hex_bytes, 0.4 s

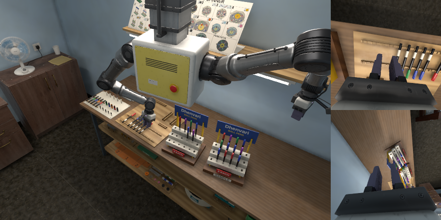R 602 638 740, 0 100 0, -74 0 -67, 24. L -142 1057 1126, -18 96 -21, -75 1 66, 21. Base. Camera 1171, -1 63 78, 100 1 0

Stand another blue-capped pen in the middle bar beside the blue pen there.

800800800800800800BDD752B568F97FAB477CFC68800800800
